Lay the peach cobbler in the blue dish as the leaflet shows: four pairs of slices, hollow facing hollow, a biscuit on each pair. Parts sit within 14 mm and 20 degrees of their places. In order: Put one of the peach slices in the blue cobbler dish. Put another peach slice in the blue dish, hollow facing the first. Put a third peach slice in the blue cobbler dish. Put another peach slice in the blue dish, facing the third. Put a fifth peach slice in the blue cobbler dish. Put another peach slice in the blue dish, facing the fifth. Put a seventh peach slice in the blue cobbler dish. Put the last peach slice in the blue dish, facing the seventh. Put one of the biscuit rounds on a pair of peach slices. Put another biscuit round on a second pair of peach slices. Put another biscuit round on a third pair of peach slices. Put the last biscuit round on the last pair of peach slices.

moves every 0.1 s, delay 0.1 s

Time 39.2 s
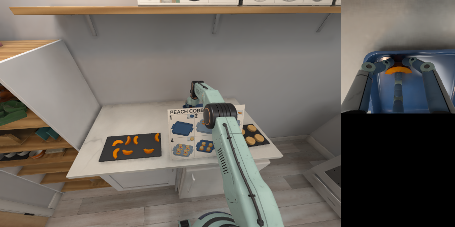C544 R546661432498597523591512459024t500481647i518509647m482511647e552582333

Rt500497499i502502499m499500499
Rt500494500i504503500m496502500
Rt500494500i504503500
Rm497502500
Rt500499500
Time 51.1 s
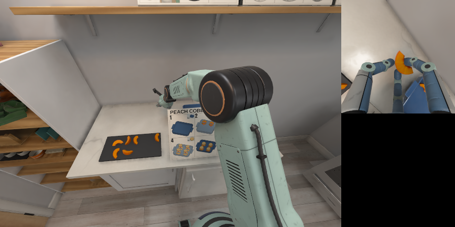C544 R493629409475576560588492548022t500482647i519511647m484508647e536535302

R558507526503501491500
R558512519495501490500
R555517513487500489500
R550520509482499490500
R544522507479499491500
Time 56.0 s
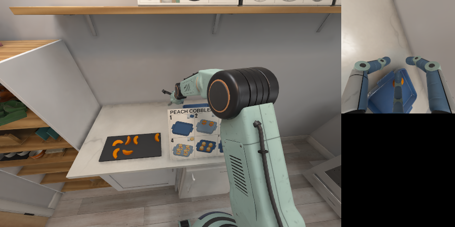C544 R507628416481576562573468561040t500472646i524514646m475514646e541537305

R442489476502491503500
R446495471499491502500
R449499466497492501500
R452505460493492500500
R454511456490491498500
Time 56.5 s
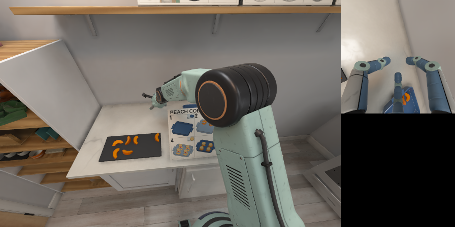C544 R477624400469575559564470571040t500472646i524514646m475514646e532532297

R458516457488491495500
R461521458485491492500
R465525460483492489500
R467527461481493487500
R472528463481494486500
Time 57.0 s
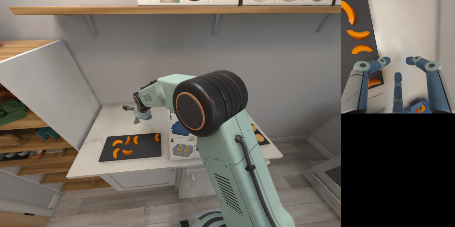C544 R456635376474591533549483586040t500472646i524514646m475514646e522535295

R476528464481494485500
R482526469483495485500
R487523474486496487500
R493518483491498492500
R497513492496499496500
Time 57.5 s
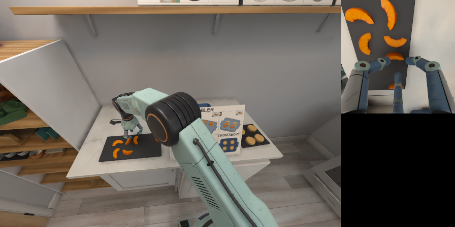C544 R447649358498600503538498592040t500472646i524514646m475514646e506550299

R500507497
R499503500499500500500
hold
R500501500
hold
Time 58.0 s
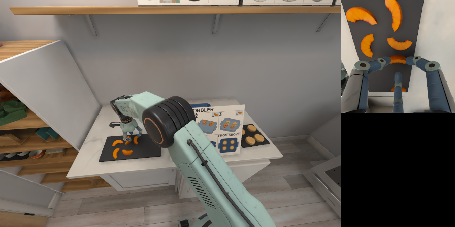C544 R446652356500600500538500593040t500472646i524514646m475514646e503554300

hold
R500504500
R500508500
R500514500
R500517500500501500500
R500515500
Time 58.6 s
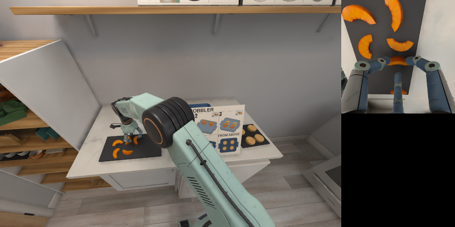C544 R446655356500600500538500593040t500472646i524514646m475514646e503555301

R500510500
R500504500
R500501500
Rt500504500i497498500m504498500
hold
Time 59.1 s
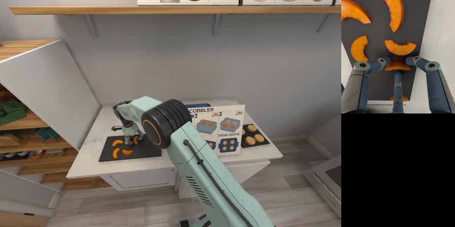C544 R446660356500600500539500592040t500472646i524514646m475514646e502558302

Rt500504500i497498500m504498500
Rt500504500i496498500m504498500
Rt500504500i497498500m504498500
Rt500504500i496498500m504498500
Rt500501499i498499499m502499499
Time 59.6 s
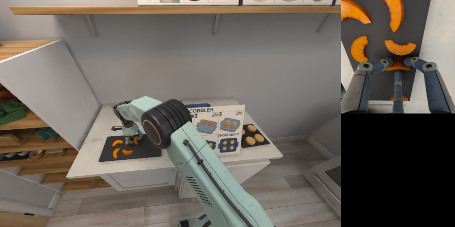C544 R446660356500600500539500592028t500478646i519511646m481511646e502557302

Rt500502499i498498499m503499499
Rt500501500i499499500m502499500
Ri499499500m502499500
Rt500501500
Ri498499499
hold
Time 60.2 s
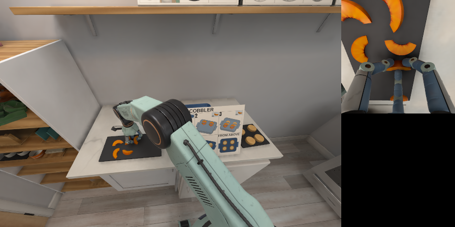C544 R446660356500600500539500592022t500481646i517510646m484509646e502557302

R500501500500499500500
R502501500500495500500
R504500501500489500500t500501500
R507500504500483500500i499500500
R509501506500478500500
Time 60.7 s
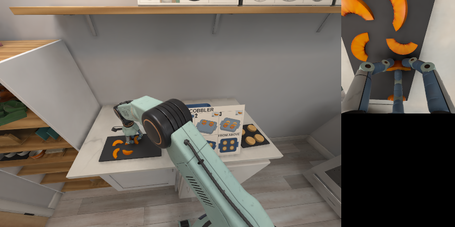C544 R447660356500600500531500595021t500481646i516509645m484509646e502557302

R512501507501472500500
R514500507501468499500m502499499
R516500508500467499500
R516501509500466500500
R515501509500466500500
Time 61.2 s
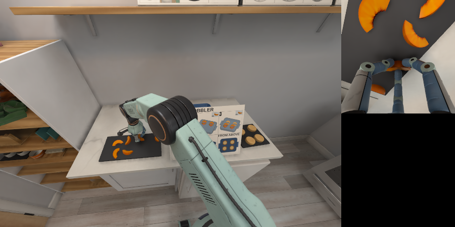C544 R454660360500600500478500598021t500481646i517509646m484509646e506555304

R515500509500467499500
R516500510500466499500
R516501509500467500500
R514501508500471500500
R511500507501476499500
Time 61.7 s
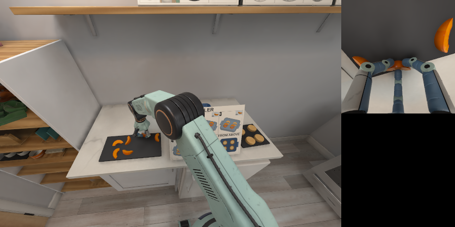C544 R462660365500600500424500565021t500481646i517509646m485509646e510554306

R508500505501483499500
R505500503500490500500
R502501502500495500500
hold
hold
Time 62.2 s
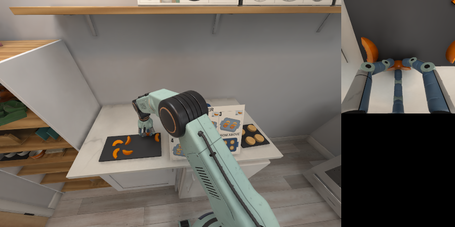C544 R466660368500600500409500541021t500481646i517509646m485509646e512554307

hold
R500500500m500499500
R500500500498500500500t500497500i502501500m497501500
R500501503491499499500t500494501i505503501m494503501
R500503506483498498500t500493501i506504501m493504501
R499505506479498498500t500495500
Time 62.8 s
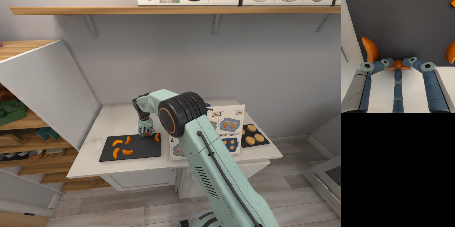C544 R466660368501600495409503540026t500478646i518510646m482510646e512557309

R499505504480498498500t500506500i496498500m504498500
R500503502487499499500t500506500i496497500m505498500
R501501500t500506500i496497500m505497500
R501500499499500500500t500504500i496498500m504497500
Rt500504498i496498498m504497498
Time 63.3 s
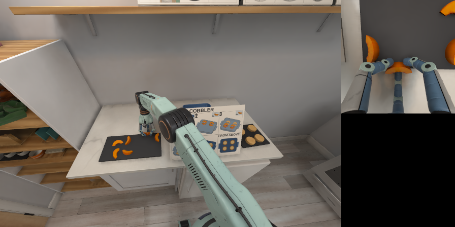C544 R466661369504595468408516536026t500480647i519510647m481511647e509578318

Rt500504498i496498498m505497498
hold
R500498500t500504499i496498499
R500495500
R500491499
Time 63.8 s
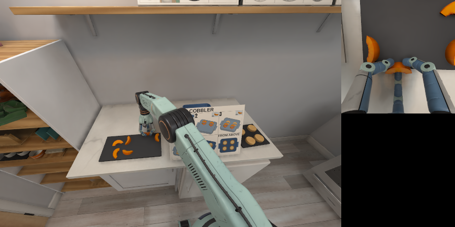C544 R466661369504595468408516536024t500481647i517509646m482511647e509578318

R500488497
R500488495
R501489493
R501491493
R501493494
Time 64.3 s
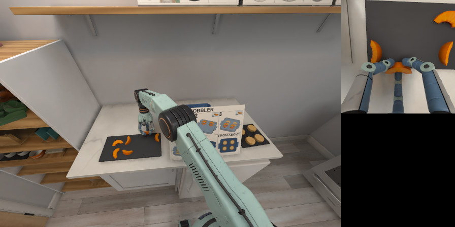C544 R466656367504595468408516536023t500482647i517509647m482511647e510573317

hold
R500499499
R500500500
hold
hold
R501497503502502500500
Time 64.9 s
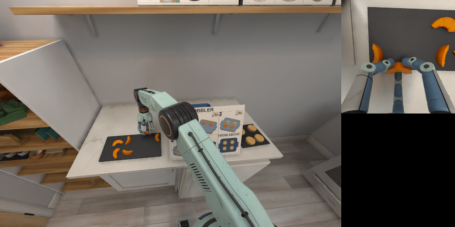C544 R467654365504595468408516536023t500482647i517509647m482511647e510570316

R503493507505505501500
R506489514509510503500
R509488521513515505500
R513485527517521507500
R518484529519524508500
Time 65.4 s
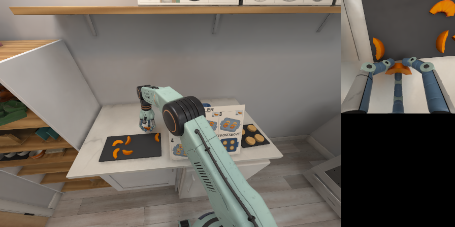C544 R469650372496598481414507550023t500482647i517509647m482511647e515561314

R521483530519525509500
R524483530518526510500
R526482531518527511500
R528482532517527512500
R531484532516528513500
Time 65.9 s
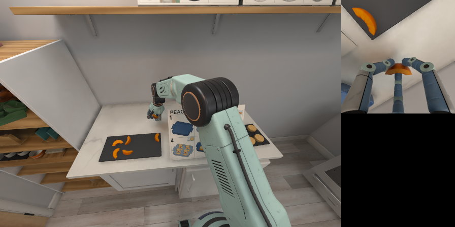C544 R480641390479596521449471581023t500482647i517509647m482511647e528542306

R531487533514528514500
R533489536512528515500
R535491536510528515500
R537494535508528516500
R539496535507528517500
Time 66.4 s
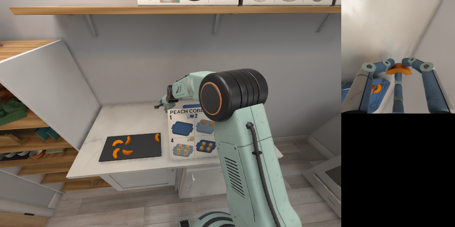C544 R495634407476582552499446584023t500482647i517509647m482511647e537537305

R542499533504528518500
R543502530501527518500
R546503526499528518500
R547504522496528519500
R547505517493527518500
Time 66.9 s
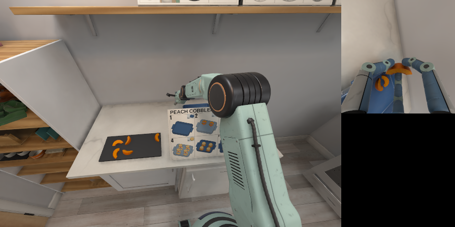C544 R520633427485571569564454561023t500482647i517509647m482511647e544542311

R548507515491527518500
R548508513489528518500
R547510511487528517500
R545511509486527516500
R542512508485527515500
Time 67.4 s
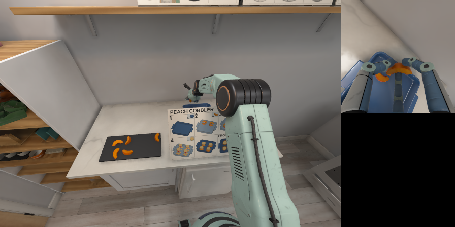C544 R546637435494580560597490523023t500482647i517508646m482511647e553550318

R540514506485527513500
R536516502485525511500
R531517499486522510500
R524517497489517507500
R515515497493511504500
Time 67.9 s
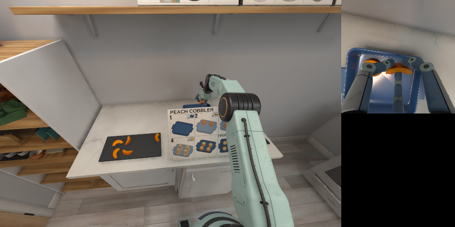C544 R567645436497593537596513474023t500482647i517508646m482511647e563568328

R507511498497505502500
R502507499
R500503500499501500500
R500501500
hold
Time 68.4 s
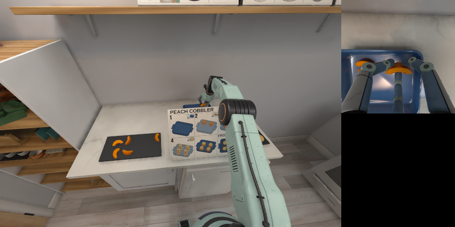C544 R572651435497595530592515463023t500482647i517508646m482511647e565576331

hold
hold
R500502500
R500505500
R500510500
R500514500
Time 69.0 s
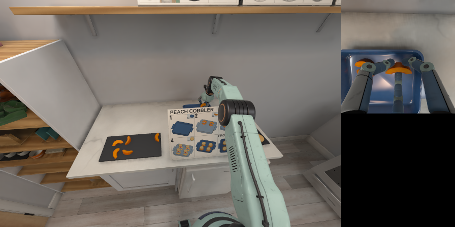C544 R572652435497595530592514463023t500482647i517508646m482511647e565576331

R500517500
R500516500
R500511501
R500507500
Rt500500499i499501499m503498498
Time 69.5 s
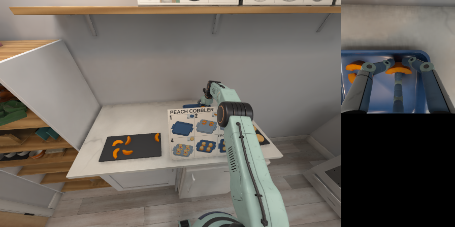C544 R572660435497595530592514463023t500482647i517508646m482511647e565580332

R500501500t500496500i502503500m499500499
Rt500493500i505504500m497501499
Rt500493500
Rt500496500m497502500
hold
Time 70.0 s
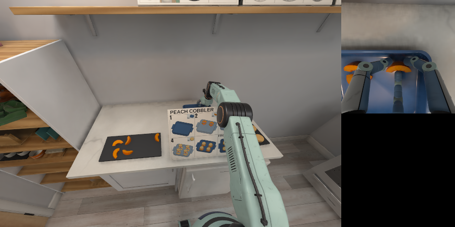C544 R572661435497595530592514463032t500476647i521512646m479512646e565580332

Rm499500500
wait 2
R499493500501499500500
R497485501502498499500t500497500i503502500m498502500
R489477502504495498500
R478472503507491496500
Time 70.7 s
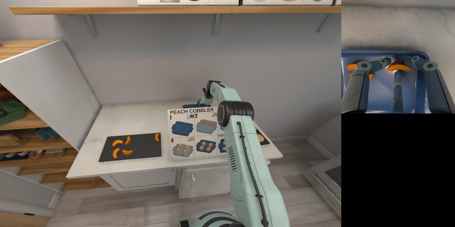C544 R571657435497595531592514464036t500474647i522513646m477513647e565577331

R467470501511487494500
R459472497514483493500
R454475492514481492500
R451478489514480491500
R448481487514479491500
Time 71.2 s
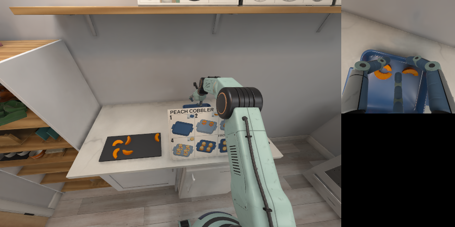C544 R553642435497587550599508493041t500471647i525514647m476514647e555556322

R447483486512479491500
R445485485511479491500
R443486483510478490500
R442488481508478489500
R442490480507477489500
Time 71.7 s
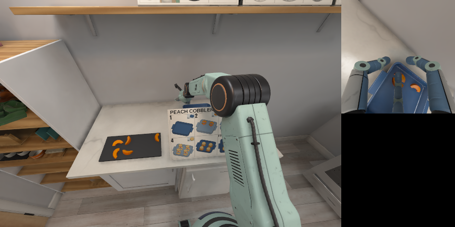C544 R523633428487574566594488532041t500471647i525514647m476514647e545542311

R442493477505477490500
R445495475503478490500
R446497471502478489500
R448500468501478488500
R450501465499478488500
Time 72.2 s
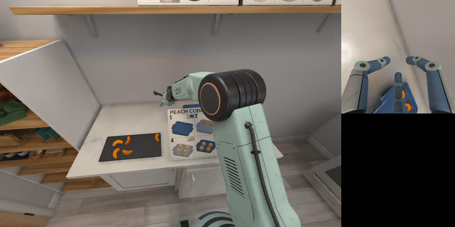C544 R492629414474572564567466566041t500471647i525514647m476514647e535538304

R452504462497478487500
R454507461495477487500
R456510460494477486500
R458513460492477485500
R460514461491477485500
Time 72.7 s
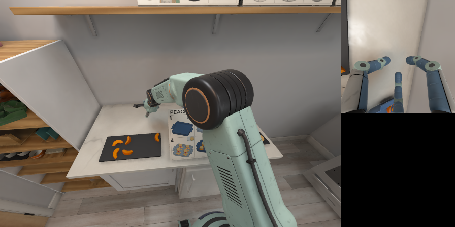C544 R466632392469583547523458588041t500471647i525514647m476514647e525536299

R462517461489477484500
R466519462488478484500
R468520461487478484500
R472520462487480484500
R477521465488482485500
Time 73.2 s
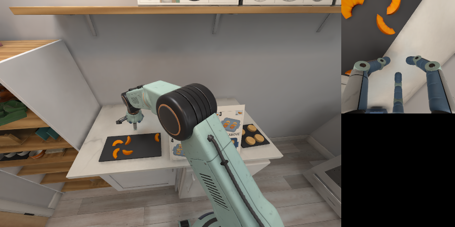C544 R446642370483597518473478594041t500471647i525514647m476514647e511545299

R483520471490485488500
R491516482493491493500
R496512491496496496500
R499507497
R499503499
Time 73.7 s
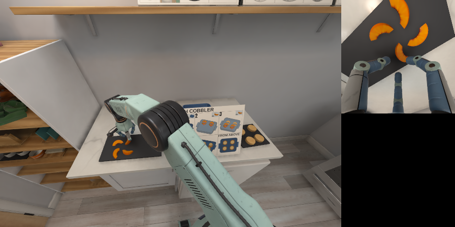C544 R439651356500600501450499587041t500471647i525514647m476514647e500558300

R499501499500499500500
hold
hold
hold
R500504500500501500500
R499508500
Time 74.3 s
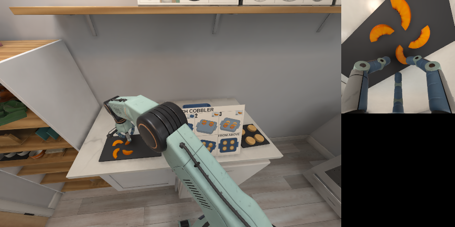C544 R439652356500600500449500586041t500471647i525514647m476514647e499558300

R499514500500502500500
R498517501500502500500
R499515501
R500510501
R500505500
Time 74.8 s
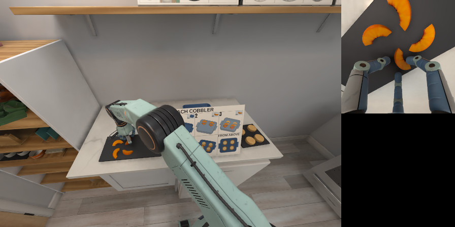C544 R438659356500600500451500587041t500471647i525514647m476514647e498562301

hold
hold
Rt500505500i496498500m504497500
hold
Rt500505500i496498500m504497500
